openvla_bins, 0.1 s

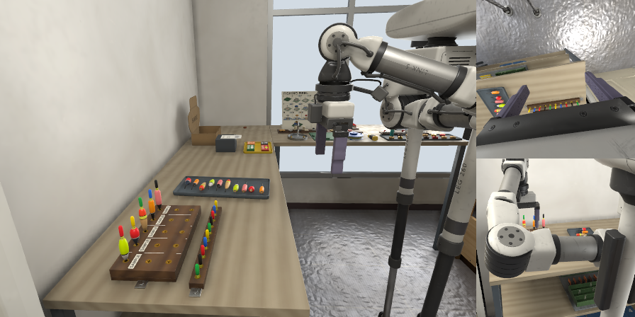R 190 -2 579, 2 95 32, -2 32 -95, 110. Base. Camera 457, -2 -95 -32

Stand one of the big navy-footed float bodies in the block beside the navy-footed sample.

128 128 128 128 128 128 255 143 121 128
